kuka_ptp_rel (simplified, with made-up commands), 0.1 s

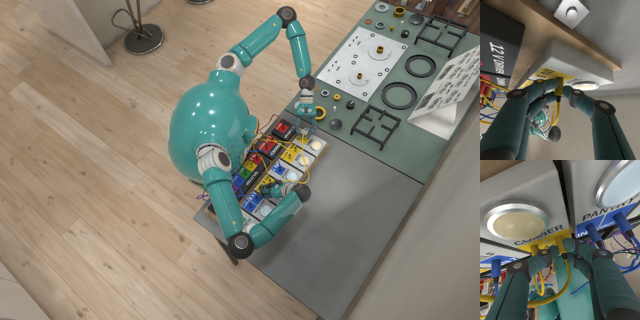R joints 54 83 -43 124 130 -92 -169, 232 -231 52, -65 36 -67, -65 -71 25, 3, tips 0 -9 145, 12 12 147, -12 9 146. L joints 114 72 -113 124 -34 15 23, 392 36 50, 0 -77 -63, 100 1 -1, 4, tips 0 11 144, 12 -10 146, -12 -10 146. Torso joints 442. Base. Camera 384 -852 1475, -17 46 -87, 98 11 -13

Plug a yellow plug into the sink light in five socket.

R: GRIP(0.0)
L: PTP_REL {A1 -0.06, A2 0.02, A3 0.03, A4 -0.02, A5 0.00, A6 0.02, A7 -0.05}
L: GRIP(0.0)
